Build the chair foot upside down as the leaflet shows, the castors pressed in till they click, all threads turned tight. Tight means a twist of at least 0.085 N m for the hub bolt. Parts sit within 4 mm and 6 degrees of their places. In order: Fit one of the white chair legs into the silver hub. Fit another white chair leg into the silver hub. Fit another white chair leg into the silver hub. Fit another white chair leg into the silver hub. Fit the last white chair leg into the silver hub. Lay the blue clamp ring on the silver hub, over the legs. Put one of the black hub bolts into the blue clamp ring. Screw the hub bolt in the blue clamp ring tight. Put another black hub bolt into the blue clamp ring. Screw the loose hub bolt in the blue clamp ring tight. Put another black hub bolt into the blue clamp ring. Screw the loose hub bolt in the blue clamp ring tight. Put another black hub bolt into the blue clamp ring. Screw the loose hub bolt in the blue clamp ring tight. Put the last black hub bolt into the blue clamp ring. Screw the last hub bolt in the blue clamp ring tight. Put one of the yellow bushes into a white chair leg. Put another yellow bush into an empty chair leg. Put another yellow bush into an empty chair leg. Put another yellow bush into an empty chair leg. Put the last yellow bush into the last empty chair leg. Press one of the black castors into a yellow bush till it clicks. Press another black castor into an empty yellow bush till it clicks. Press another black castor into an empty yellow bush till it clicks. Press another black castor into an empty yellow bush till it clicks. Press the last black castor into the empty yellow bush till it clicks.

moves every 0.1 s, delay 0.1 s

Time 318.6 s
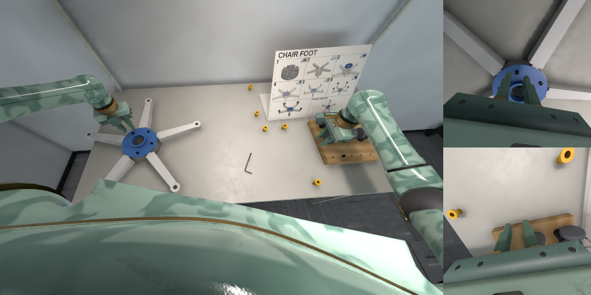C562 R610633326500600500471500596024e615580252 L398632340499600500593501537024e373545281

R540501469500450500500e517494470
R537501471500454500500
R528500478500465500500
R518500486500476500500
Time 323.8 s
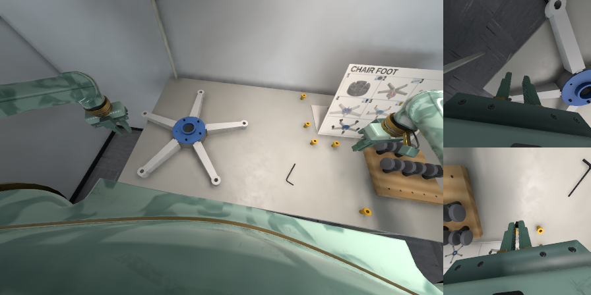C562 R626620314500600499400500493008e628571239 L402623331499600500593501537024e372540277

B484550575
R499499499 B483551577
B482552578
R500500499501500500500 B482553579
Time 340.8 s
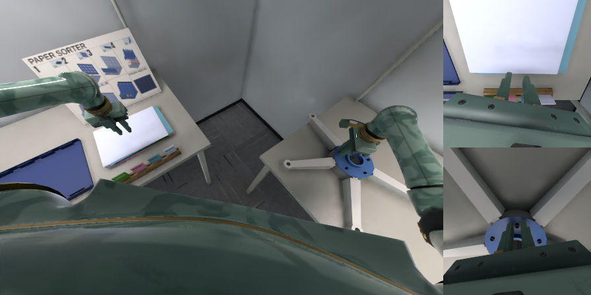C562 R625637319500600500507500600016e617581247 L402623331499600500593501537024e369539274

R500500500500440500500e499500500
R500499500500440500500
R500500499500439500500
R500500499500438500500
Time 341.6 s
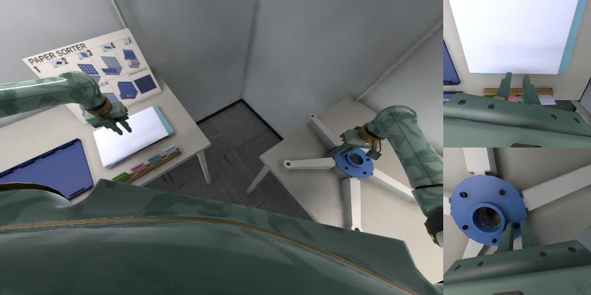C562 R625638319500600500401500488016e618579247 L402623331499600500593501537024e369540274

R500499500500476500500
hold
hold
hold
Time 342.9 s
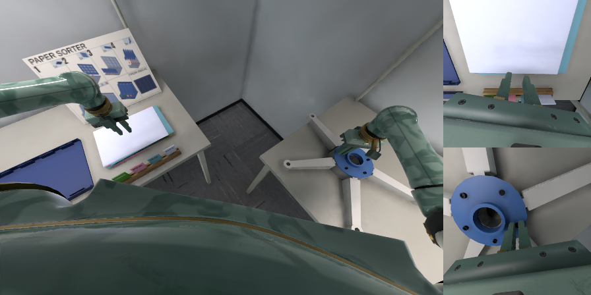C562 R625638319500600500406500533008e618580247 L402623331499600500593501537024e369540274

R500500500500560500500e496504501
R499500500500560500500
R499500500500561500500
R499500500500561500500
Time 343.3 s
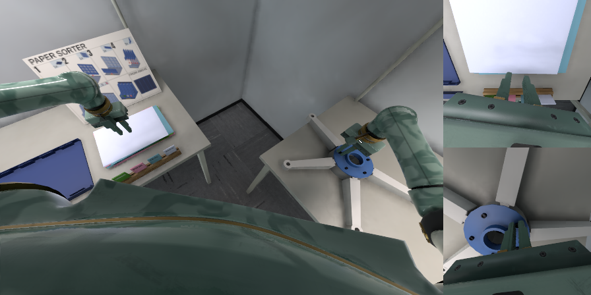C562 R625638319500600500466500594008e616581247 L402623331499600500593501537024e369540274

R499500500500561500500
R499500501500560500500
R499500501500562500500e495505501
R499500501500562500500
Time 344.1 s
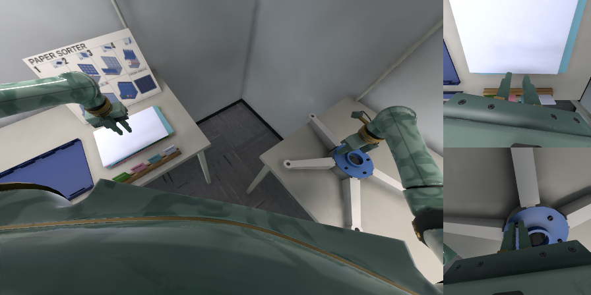C562 R625638319500600500599500514008e615583247 L402623331499600500593501537024e369540274

R500499501500561500500
R500499501500562500500
R500499502501561500500
R500499502501561499500
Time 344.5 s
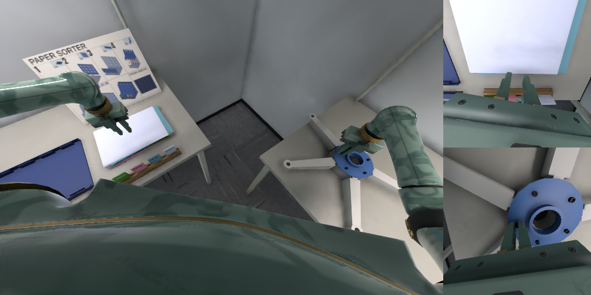C562 R625638319500600499574500432008e613585248 L402623331499600500593501537024e369540274

R500499501501560499500
R500499501501560500500e493506501
R500499501501561500500
R500499501501561499500
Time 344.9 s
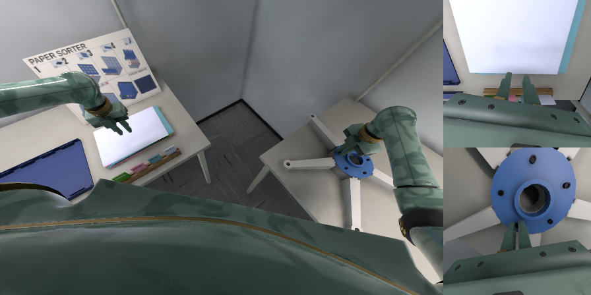C562 R625638319500600499506499400008e611586248 L402623331499600500593501537024e369540274

R500499501500561499500
R500499501500549500500
R500499501501524500500
R500499501501506500510
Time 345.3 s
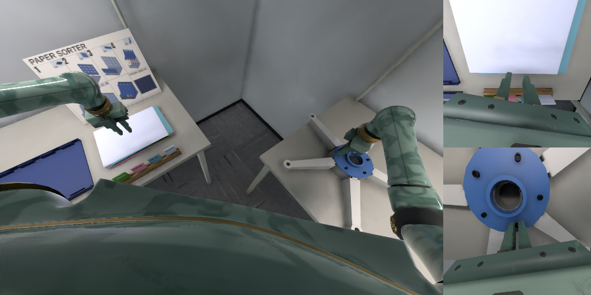C562 R625638319500600499436500423008e609588249 L402623331499600500593501537024e369540274

R500499501501500500508
hold
R500500499500500500500
R500500499500487500500
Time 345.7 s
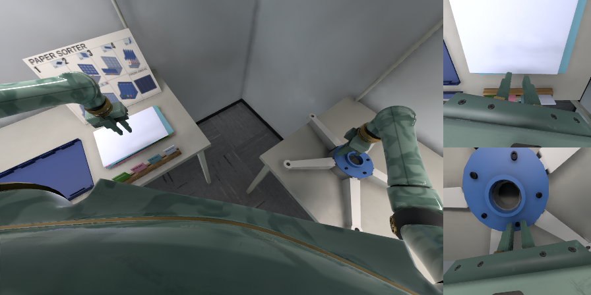C562 R625638319500600500434500425016e609588249 L402623331499600500593501537024e369540274

R500500499500463500500
R500499500500445500500
R501499500500440500500
R500500500500440500500
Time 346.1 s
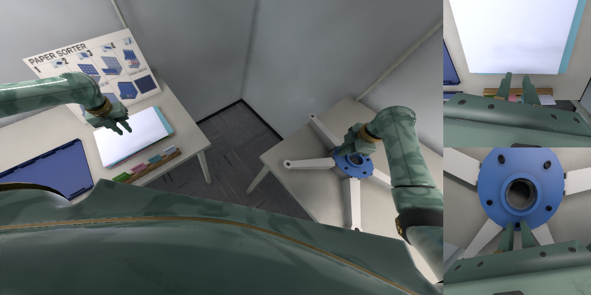C562 R625638319500600500485500401016e610587248 L402623331499600500593501537024e369540274

R500500499500440500500e504498499
R500499499500439500500
R500500499500438500500
R500499500500439500500
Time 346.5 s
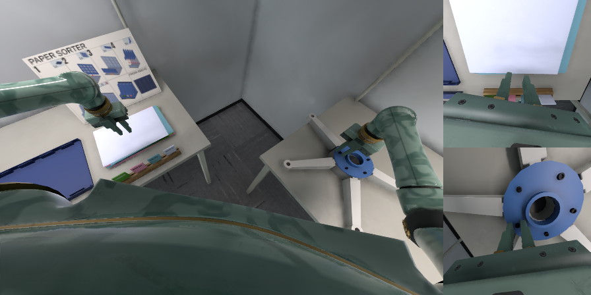C562 R625638319500600500574500433016e613585247 L402623331499600500593501537024e369540274

R500500500499438500500
R500500500499439500500
R500500499500438500500e502498500
R500499500500439500500
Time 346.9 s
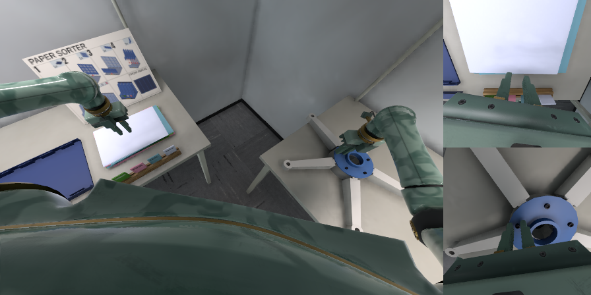C562 R625638319500600500599500516016e614583247 L402623331499600500593501537024e369540274

R500499500500439500500
R500500500500439500500
R500500499500439500500
R500500499500439500500e501499500
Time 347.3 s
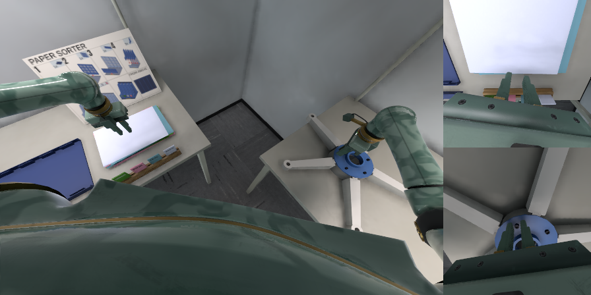C562 R625638319501600500550500586016e616582247 L402623331499600500593501537024e369540274

R500499500500439500500
R500500500500439500500
R501499500500438500500
R500500499500439500500
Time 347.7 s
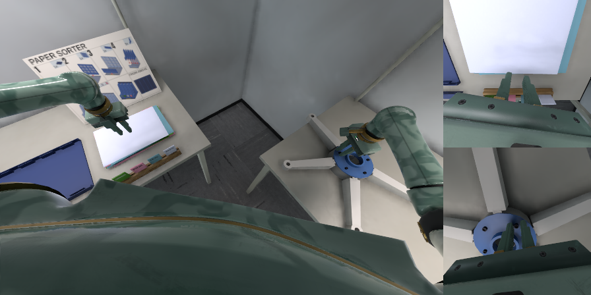C562 R625638319501600500475500597016e616581247 L402623331499600500593501537024e369540274

R500500499500439501500
R500499500500439500500e500500500
R500499500500439500500
R499500500500438500500
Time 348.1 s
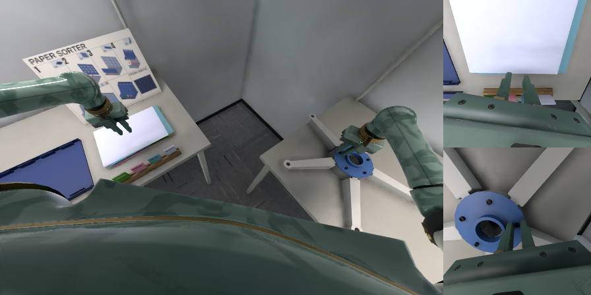C562 R625638319500600500409500542016e617580247 L402623331499600500593501537024e369540274

R500500499500439500500
R501499499500453500500
R500499500500475500500
hold
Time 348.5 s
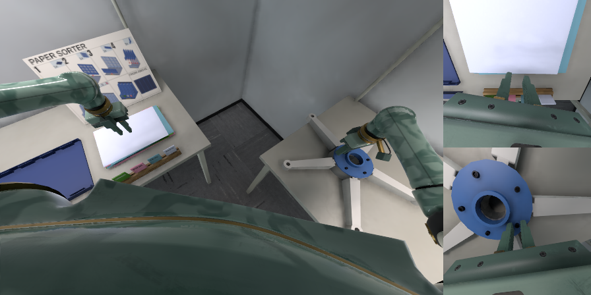C562 R625638319501600500405501469016e618579247 L402623331499600500593501537024e369540274

hold
hold
R500500499500501500484
hold
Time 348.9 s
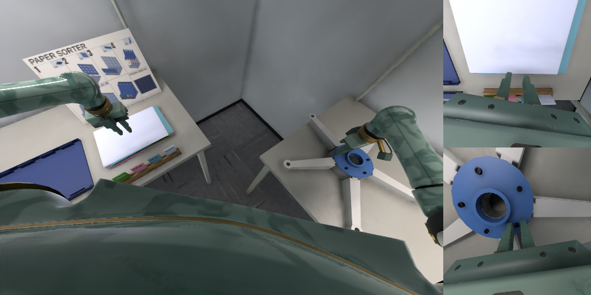C562 R625638319501600500406501467013e618579247 L402623331499600500593501537024e369540274

hold
hold
R500500500500513500500
R500500500500536500500
R500500500500554500500e497504500
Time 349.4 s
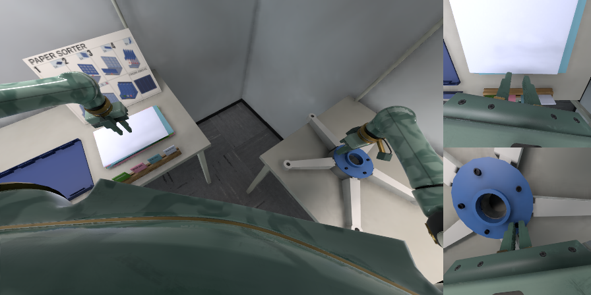C562 R625638319501600500402501480009e618579247 L402623331499600500593501537024e369540274

R500500499500561500500
R500500499500562500500
R499500500501561500500
R499500500500561500500
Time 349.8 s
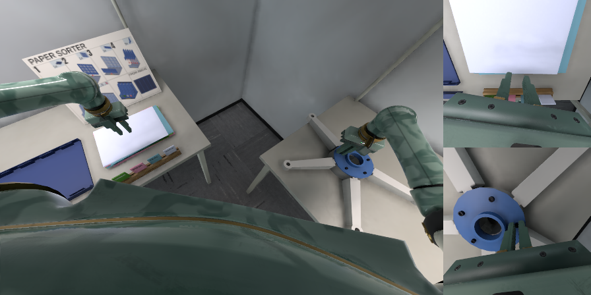C562 R625638319500600500415500553009e617580247 L402623331499600500593501537024e369540274

R499500500500561500500e496504500
R499500500500561500500
R499500500500560500500
R499500500500561500500
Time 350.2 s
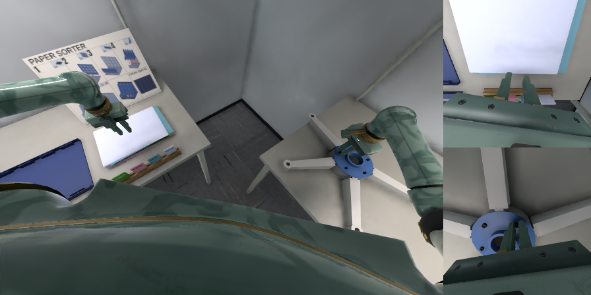C562 R625638319500600500499500600009e616581247 L402623331499600500593501537024e369540274

R499499501500561500500
R499499501501561500500e496505501
R499499501501562500500
R499499502501561500500
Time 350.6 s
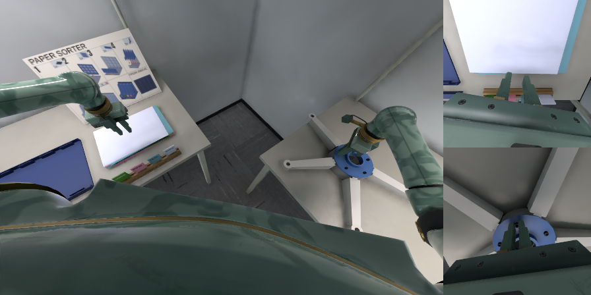C562 R625638319500600499569500573009e615582247 L402623331499600500593501537024e369540274

R499499502501560500500
R499499502501561500500
R500499502501561500500
R500499502501560500500e494505502
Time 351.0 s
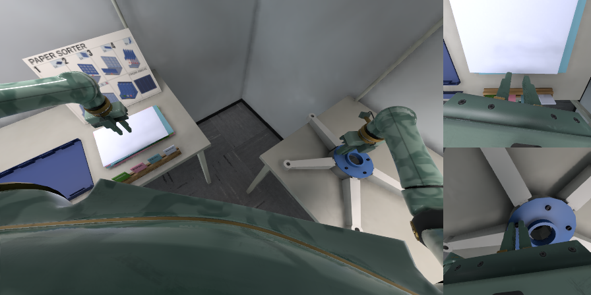C562 R625638318500600499598500481008e614584247 L402623331499600500593501537024e369540274

R500499502501561500500
R500499502501562499500
R500499502500561499500
R501499502501561500500
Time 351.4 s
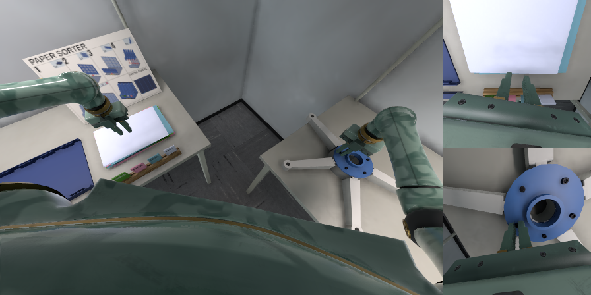C562 R625638319500600500557500418009e612585248 L402623331499600500593501537024e369540274

R501499502501561500500
R501499501501561499500e493507502
R501499501501561499500
R501499501501548499500
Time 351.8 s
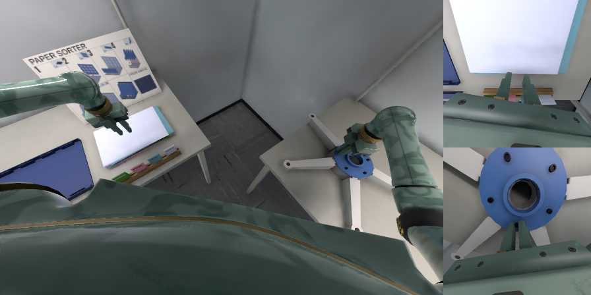C562 R625638319500600499473499404009e610587248 L402623331499600500593501537024e369540274

R501499501501524500500
R501499501500507500510
R501499501500500500508
hold
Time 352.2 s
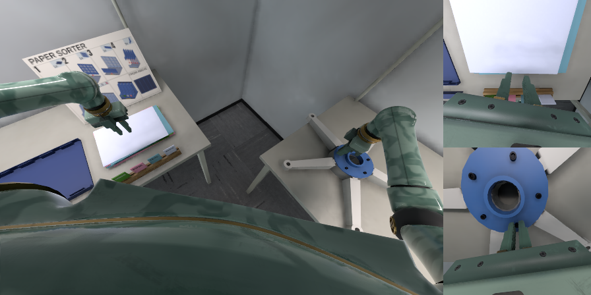C562 R625638319500600500434500425019e609588249 L402623331499600500593501537024e369540274

hold
R500499499500487500500
R500500499500463500500
R500500500500446500500
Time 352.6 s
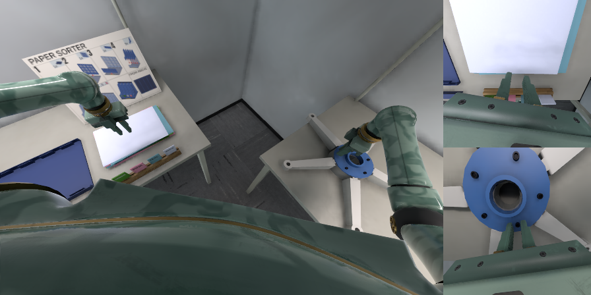C562 R625638319500600500446500416016e609588248 L402623331499600500593501537024e369540274

R500499500500440500500
R500499500500439500500
R500500499500439500500
R500500499500440501500
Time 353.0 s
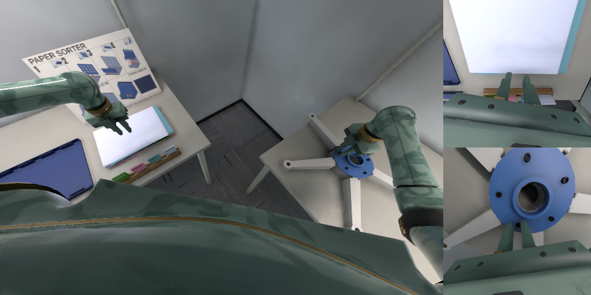C562 R625638319501600500529500404016e612585248 L402623331499600500593501537024e369540274

R500499499500440501500
R500499500500439500500e502498500
R500500500500438500500
R500500500500438500500
